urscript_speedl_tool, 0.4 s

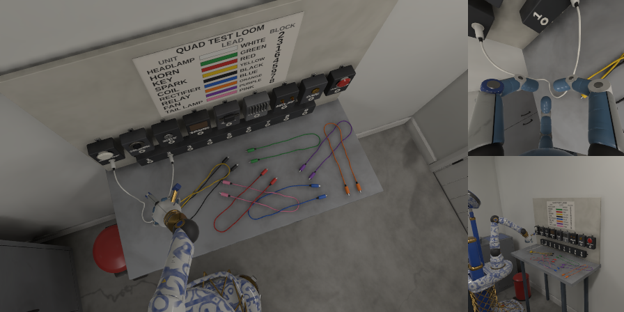R -268 1089 199, -53 71 47, 54 70 -46, 27, tips 0 -21 132, 18 11 133, -18 11 133. Base. Camera 1225, 0 95 32, 100 0 0

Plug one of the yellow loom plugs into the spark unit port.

speedl(in_tool([0.008, 0.027, -0.020, -0.05, -0.50, -0.52]), a=5)
rq_move(207)
set_thumb([0.000, 0.000, 0.000])
set_index([0.000, 0.000, 0.000])
set_middle([0.000, 0.000, 0.000])
set_base([0.000, 0.000, 0.000])
